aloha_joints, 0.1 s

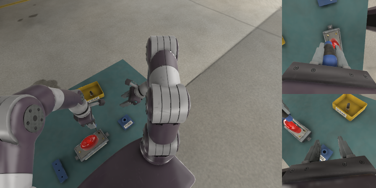R joints 41 12 57 100 84 47 14, 386 -256 178, 51 52 -69, 72 -70 0, 50. L joints -36 24 31 91 4 35 99, 374 -51 193, -4 -2 -100, -91 41 2, 30. Torso joints 869. Base. Camera -3 -50 854, 43 -38 -82, -66 -75 0
[-0.631, 0.423, 0.533, 1.583, 0.065, 0.618, 1.727, 0.32, 0.713, 0.212, 0.991, 1.753, 1.460, 0.819, 0.246, 0.54, 0.869, 0.000, 0.000, 0.000]

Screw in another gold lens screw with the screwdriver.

[-0.629, 0.411, 0.536, 1.604, 0.075, 0.579, 2.212, 0.22, 0.713, 0.212, 0.991, 1.753, 1.460, 0.819, 0.246, 0.54, 0.869, 0.000, 0.000, 0.000]
